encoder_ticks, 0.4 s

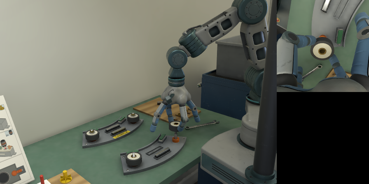R joints 51 -109 10 121 -1 49 69, 333 144 89, 0 1 -100, 98 -18 0, 49, tips 0 -34 157, 97 0 156, 0 34 157, -97 0 156. Torso joints 564. Camera -448 787 582, 80 -49 -34, -53 -85 -4
2630,807,2156,3423,2042,2610,2829,49,0,-34,157,97,0,156,0,34,157,-97,0,156,564

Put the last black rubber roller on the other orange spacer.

2625,804,2169,3429,2054,2594,2827,34,0,-18,151,97,0,156,0,8,147,-97,0,156,564
